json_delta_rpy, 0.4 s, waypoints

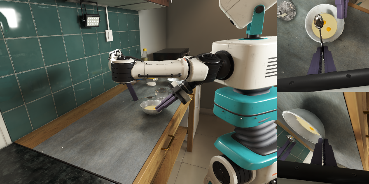R 290 332 50, 18 79 -59, -91 -9 -40, 5. L 397 426 92, -8 -31 -95, -97 23 0, 8. Camera -477 681 456, 90 -28 -34, -32 -94 -6

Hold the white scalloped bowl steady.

{"right": {"position": {"x": 0.0, "y": -0.1, "z": 0.3}, "rotation": {"roll": 0.1, "pitch": 0.0, "yaw": 0.1}, "grip": 0.00}, "left": {"position": {"x": -3.6, "y": 5.1, "z": -4.5}, "rotation": {"roll": 0.1, "pitch": 0.1, "yaw": -0.1}, "grip": 0.00}}
